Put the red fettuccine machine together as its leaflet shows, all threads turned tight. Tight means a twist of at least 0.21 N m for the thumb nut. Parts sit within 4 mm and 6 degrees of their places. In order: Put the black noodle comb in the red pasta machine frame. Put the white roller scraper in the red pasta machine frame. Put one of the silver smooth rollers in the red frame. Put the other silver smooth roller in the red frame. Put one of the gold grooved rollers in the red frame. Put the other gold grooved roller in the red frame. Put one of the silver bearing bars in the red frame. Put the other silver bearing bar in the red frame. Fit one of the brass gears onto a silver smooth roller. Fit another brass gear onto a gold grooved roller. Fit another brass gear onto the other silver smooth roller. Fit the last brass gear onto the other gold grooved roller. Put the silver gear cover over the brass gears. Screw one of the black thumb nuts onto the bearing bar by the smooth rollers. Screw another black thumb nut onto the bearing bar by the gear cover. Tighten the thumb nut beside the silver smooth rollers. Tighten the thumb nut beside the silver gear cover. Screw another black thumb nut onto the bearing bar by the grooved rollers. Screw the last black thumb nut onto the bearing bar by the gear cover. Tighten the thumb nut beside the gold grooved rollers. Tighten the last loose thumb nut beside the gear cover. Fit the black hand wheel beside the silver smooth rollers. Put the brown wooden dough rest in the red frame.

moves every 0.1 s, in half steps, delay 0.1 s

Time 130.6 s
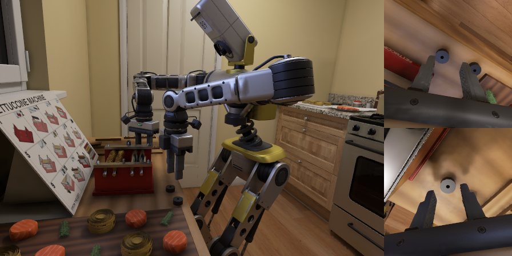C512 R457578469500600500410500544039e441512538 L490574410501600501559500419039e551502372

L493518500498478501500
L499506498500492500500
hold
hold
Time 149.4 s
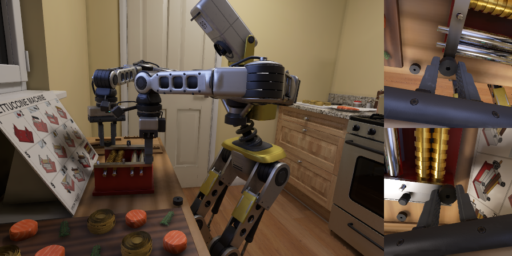C512 R432562441500600500405500468026e446499511 L473562407500600500505500600027e538504377

hold
R500498500498504501500 L500498500500504500500
hold
hold
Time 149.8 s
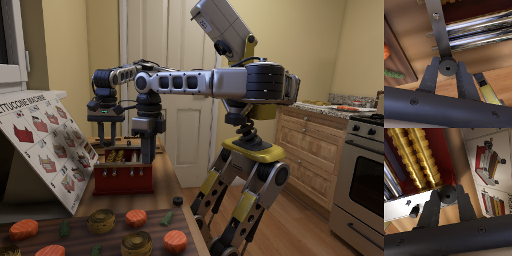C512 R432562441500600500401500488026e446499511 L473562407500600500525500597027e538504377

R500498500498450501510 L500498500500454500510
R500498500498400501509 L500498500500408500507
R500500500500380500500e500506503 L500498500500390500500
R500502500500380500500 L500498500500388500500
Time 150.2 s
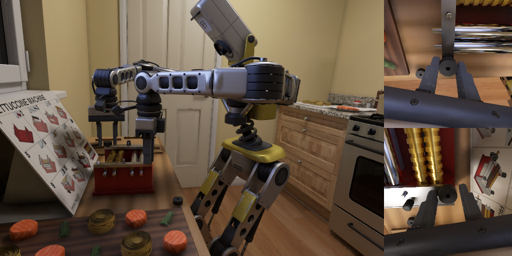C512 R432562441500600500411500454034e446500511 L473562408500600500493500600027e538504377

R500500500500380500500 L500498500500388500500
R500500500501380502500e500502500 L502498499500388500500e498492501
R500500500500380500500 L502500499500390500500
R502500499500380500500 L500500500500390500500
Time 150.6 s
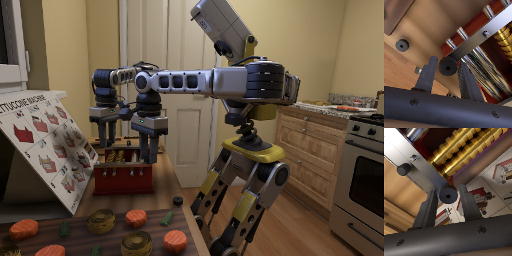C512 R432562441500600500480500402035e445501511 L473562407500600500421500562034e538503377

R500502500500380500500e500504503 L500502500500388500500
R500500500500378500500 L500500500500388500500
R500498500500378500500 L501500502500390500500e503490500
R500500500501380502500e500504500 L500500500500390500500
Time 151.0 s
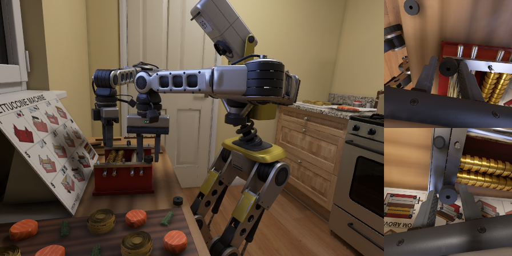C512 R432562440500600500564500424035e445502511 L473562407500600500401500484034e538502377

R500502500501380502500 L500500500500388500500
R500500500500380500500 L500500500500388500500
R500500500500380500500e500498500 L500500500500390500500
R500500500500380500500 L500500500500390500500
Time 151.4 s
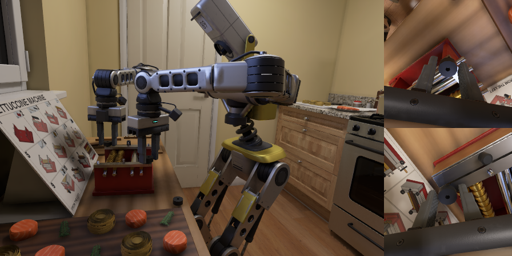C512 R432562440500600500600500503035e445504512 L473562407500600500445500416034e538500378

R500500500501380502500 L500500500500388500500
R500500500501380502500 L500500500500388500500
R500500500500378500500e500500500 L498500501500390500500e501486502
R500500500500378500500 L501500502500390500500
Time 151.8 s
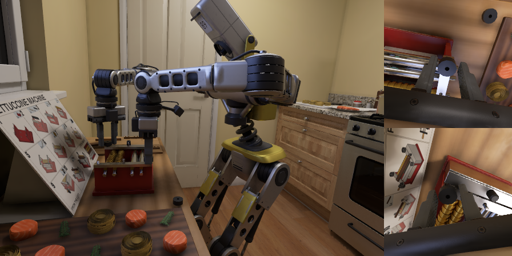C512 R432562440500600500561500580035e445505512 L473562407500600500525500403034e538500378

R500500500500380500500 L500498500500388500500
R500500500500380500500e500502503 L500500500500388500500
R500500500500380500500 L500500500500388500500
R500500500501396502466 L501500502500390500500
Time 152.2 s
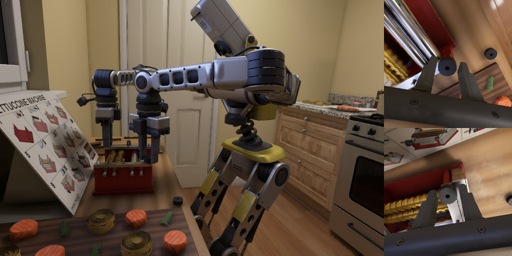C512 R432562440500600500475500597035e445505512 L473562407500600500588500453034e538497378

R500502500500480500500 L500500500499390498500
R500500500500568500500e500494497 L499500498499404498466
R500500500500612500500 L500500500500484500500
R500500500500620500500 L503500500500570500500
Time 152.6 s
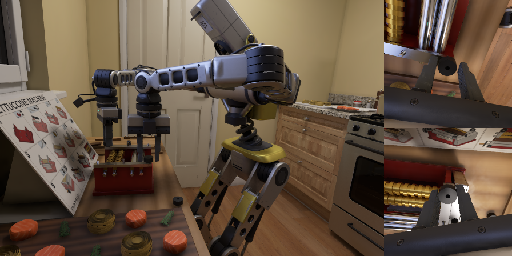C512 R432562440500600500458500591027e445505511 L473562407500600500596500529025e538496379

R498500501500622500500e500496500 L503500500500614500500
R498500501500622500500 L502500499500622500500
R498500501498620501500 L502500499500622500500
R498500501498620501500e500492503 L503500500500622500500
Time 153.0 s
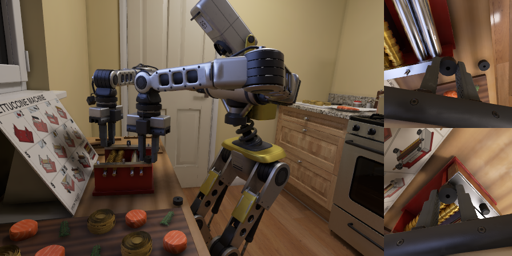C512 R432562440500600500545500589027e445504511 L472562407500600500593500463025e538498378

R498500501500622500500 L503500500500624500500
R498498501500622500500 L503500500500624500500e500500500
R500498503500620500500 L503500500500624500500
R500498503500620500500e500494500 L503500500500622500500
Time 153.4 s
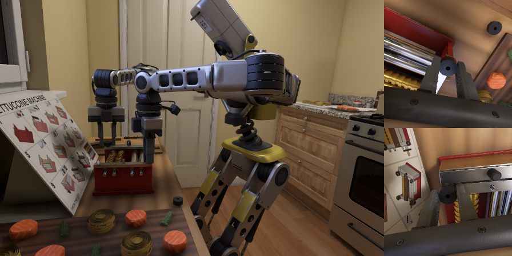C512 R432562440500600500598500521027e445504511 L472562407500600500529500404025e538499378

R500498503500620500500 L502500499500622500500
R501498502500622500500 L502500499500624500500
R501498502500622500500e501490502 L502500499500624500500
R501498502500620500500 L502500499500622500500
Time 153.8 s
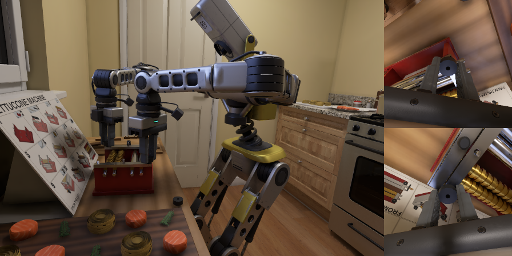C512 R432562440500600500577500436027e445503511 L472562408500600500443500418025e538500378

R501498502500620500500 L502500499500620500500
R501498502500620500500e501494504 L502498499500620500500
R501498502498620501500 L502498499500620500500
R501498502498622501500e500490503 L502498499500620500500e498502501
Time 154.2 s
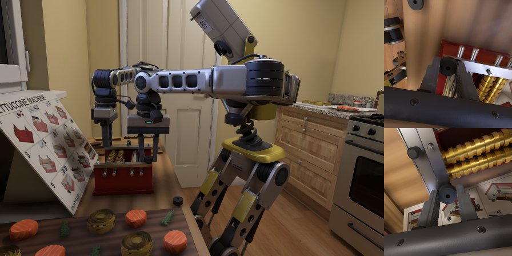C512 R432562440500600500498500400027e445502511 L473562408500600500400500494025e538502378

R501498502497622500500 L502498499500620500500
R502498499497620500500 L502498499500620500500
R502498499500620500500e503490500 L502498499500622500500
R502498499500612500500 L502498499500622500500
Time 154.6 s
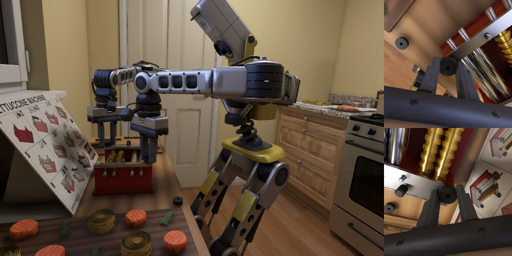C512 R432562441500600500421500439027e446501511 L473562408500600500433500574025e538503377

R500498500500572500500 L502498499500620500500e500498500
L502498499500612500500
L502498499500570500500
L502498499500526500500
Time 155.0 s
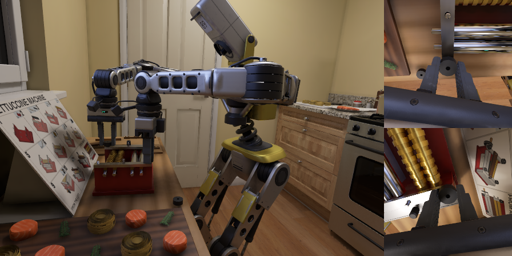C512 R432562441500600500401500489027e446499511 L473562407500600500514500599025e538504377

hold
hold
R500498500500452500510 L502498499500452500510
R500498500500406500507 L502498499500404500509
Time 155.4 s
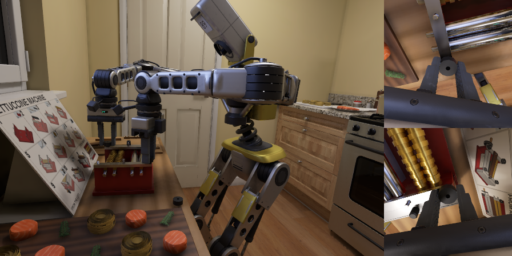C512 R432562441500600500401500488027e446499511 L473562407500600500526500597025e538504377

R502500499500386500500e500502500 L500498500500384500500
R500502500500384500500 L498500501500382500500e498494501
R500500500500384500500 L500500500500384500500
R501500502500386500500 L500500500500386500500
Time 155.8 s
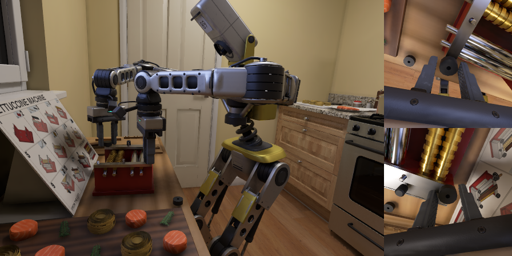C512 R432562440500600500437499422034e446500511 L473562407500600500451500587034e538503377

R501502502501386502500 L501500502500384500500e503490500
R500500500501384502500e500502497 L501500502500384500500
R500498500500384500500 L500500500500386500500
R499498498500384500500 L498500501500386500500
